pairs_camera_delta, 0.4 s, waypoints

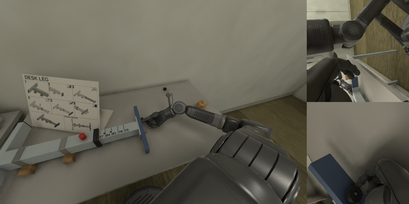R -60 107 634, -95 20 -23, -11 46 88, 10, tips 8 31 123, 17 67 125, 6 44 69, -10 42 62, -21 41 56. L -445 392 161, 14 -4 99, -98 -18 13, 81, tips 15 2 124, 23 -94 125, 6 -95 125, -10 -41 66, -22 -40 59. Base. Head -37 42. Camera 579, 3 -71 -70

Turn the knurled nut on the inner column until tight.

R: position x=+0 y=-1 z=+0 rotation rx=-0.2 ry=+0.0 rz=+0.0 grip=+9 thumb thumb_x=+9 thumb_y=-7 thumb_z=+1 index index_x=-2 index_y=+5 index_z=+0 middle middle_x=+0 middle_y=+0 middle_z=+0 little little_x=+0 little_y=+0 little_z=+0 | L: position x=+0 y=+0 z=+0 rotation rx=+0.0 ry=+0.1 rz=-0.1 grip=+1 thumb thumb_x=+0 thumb_y=+1 thumb_z=+0 index index_x=+0 index_y=-1 index_z=+0 middle middle_x=+0 middle_y=-1 middle_z=+0 ring ring_x=+0 ring_y=+0 ring_z=+0 little little_x=+0 little_y=+0 little_z=-1 | base forward=+0 left=+0 turn_left=+0.0
